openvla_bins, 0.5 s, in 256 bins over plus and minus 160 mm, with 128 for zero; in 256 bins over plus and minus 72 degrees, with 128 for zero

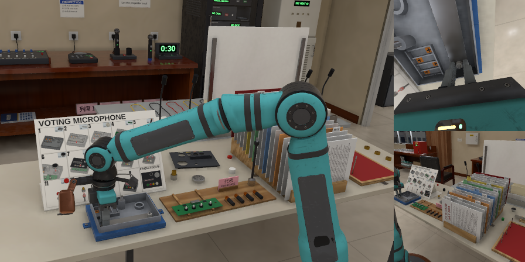R -278 273 1183, -6 93 36, 41 36 -84, 18. Base. Camera 737, 7 -93 -37

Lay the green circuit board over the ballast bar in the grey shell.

134 110 124 128 128 128 42 128 128 128
